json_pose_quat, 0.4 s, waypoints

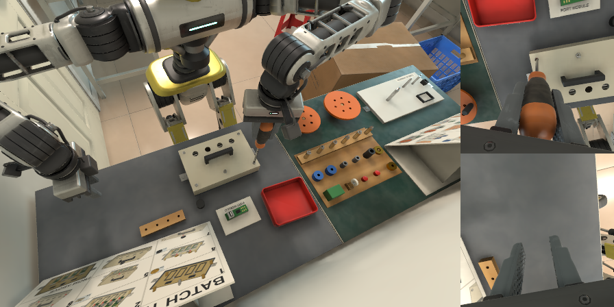R 292 -391 912, 0 0 -100, -100 9 0, 30. L 393 17 1007, -1 0 -100, -48 -88 0, 29. Base. Camera 607 -212 1451, -40 26 -88, 48 88 5
{"right": {"position": [0.292, -0.391, 0.912], "rotation": [0.000, 0.675, -0.738, -0.003], "gripper": 0.030}, "left": {"position": [0.393, 0.017, 1.007], "rotation": [0.000, 0.969, -0.246, -0.004], "gripper": 0.029}, "base": [0.000, 0.000, 0.000]}

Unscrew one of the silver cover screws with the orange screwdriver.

{"left": {"position": [0.393, 0.018, 1.007], "rotation": [-0.001, 0.746, -0.666, -0.003], "gripper": 0.001}}
